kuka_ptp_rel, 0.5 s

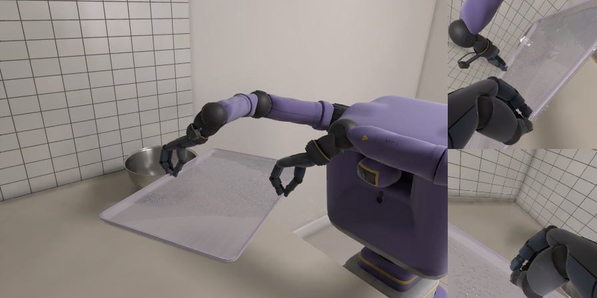R joints 116 29 -98 61 62 -84 98, 735 -321 184, 26 10 -96, 47 -88 4, 0, tips 18 30 104, 26 42 105, 7 42 105. L joints 115 16 -89 95 74 -56 21, 557 -59 185, 31 1 -95, -46 88 -14, 0, tips 17 -34 105, 26 -46 105, 7 -46 105. Torso joints 251. Camera 1098 456 597, -53 -76 -38, -82 57 -1

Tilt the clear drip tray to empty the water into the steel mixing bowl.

R: PTP_REL {A1 -0.99, A2 1.02, A3 0.78, A4 -4.54, A5 3.16, A6 11.90, A7 -15.89}
L: PTP_REL {A1 3.64, A2 -11.42, A3 -2.14, A4 1.06, A5 -11.48, A6 -10.33, A7 28.14}
L: GRIP(0.2)
